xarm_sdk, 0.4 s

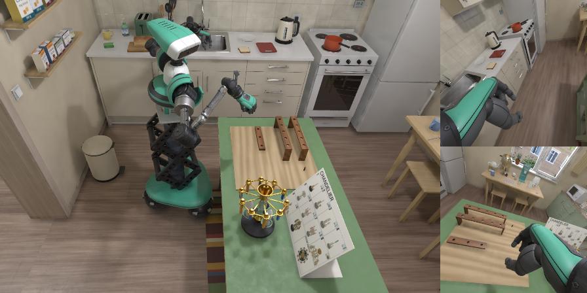R 330 -403 379, 12 23 -97, 86 -50 -1, 15, tips 15 26 124, 15 69 125, 6 43 74, -10 40 66, -21 39 60. L 327 405 380, 13 -23 -97, -87 -50 0, 16, tips 15 -25 124, 15 -69 126, 6 -43 74, -10 -40 66, -22 -39 59. Base. Camera -218 -1558 1278, 24 69 -68, 95 -29 4
right.set_servo_cartesian([329.8, -403.5, 378.6, -179.3, -15.1, 59.6])
right.set_gripper_position(133)
right.move_thumb(15.1, 25.7, 124.3)
right.move_index(14.8, 68.5, 125.4)
right.move_middle(5.9, 43.1, 74.4)
right.move_ring(-9.8, 40.5, 66.4)
right.move_little(-21.1, 38.8, 59.9)
left.set_servo_cartesian([327.1, 404.5, 379.7, -180.0, -15.1, -60.0])
left.set_gripper_position(141)
left.move_thumb(15.5, -25.1, 124.2)
left.move_index(15.4, -69.0, 125.7)
left.move_middle(5.8, -43.1, 74.4)
left.move_ring(-10.0, -40.1, 66.1)
left.move_little(-21.6, -39.4, 59.3)
base.move(0.0, 0.0, 0.0)

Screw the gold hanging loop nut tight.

finish()
